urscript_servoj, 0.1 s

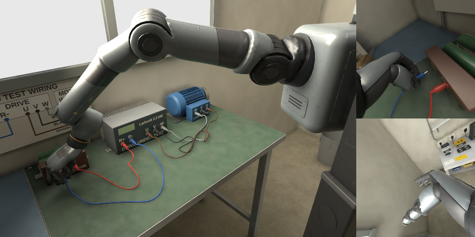R joints 6 86 51 122 -100 92 -56, 451 -306 566, 76 52 -39, 42 -85 -32, 96, tips 17 -13 122, 29 106 123, 6 107 125, -18 107 121. L joints 23 111 -95 67 -80 30 -76, 174 822 53, 14 7 -99, 54 -84 1, 6, tips 17 -37 122, 25 -61 124, 6 -58 124, -14 -43 56. Torso joints 676. Base. Camera -474 518 566, 88 -11 -46, -14 -99 -3
servoj([0.1008, 1.5017, 0.8911, 2.1247, -1.7394, 1.6030, -0.9794]) # right
rq_move(0) # right
set_thumb([0.017, -0.013, 0.122]) # right
set_index([0.029, 0.106, 0.123]) # right
set_middle([0.006, 0.107, 0.125]) # right
set_ring([-0.018, 0.107, 0.121]) # right
servoj([0.4063, 1.9299, -1.6594, 1.1715, -1.4016, 0.5207, -1.3322]) # left
rq_move(239) # left
set_thumb([0.017, -0.037, 0.122]) # left
set_index([0.025, -0.061, 0.124]) # left
set_middle([0.006, -0.058, 0.124]) # left
set_ring([-0.014, -0.043, 0.056]) # left
set_torso([0.676])
set_base([0.000, 0.000, 0.0000])

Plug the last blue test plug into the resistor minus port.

servoj([0.1006, 1.5006, 0.8921, 2.1252, -1.7397, 1.6038, -0.9797]) # right
servoj([0.4212, 1.8892, -1.6425, 1.0968, -1.3553, 0.5917, -1.4328]) # left
rq_move(255) # left
set_thumb([0.018, -0.045, 0.120]) # left
set_index([0.025, -0.057, 0.123]) # left
set_middle([0.006, -0.055, 0.123]) # left
set_ring([-0.013, -0.042, 0.056]) # left
set_base([0.000, 0.000, -0.0005])
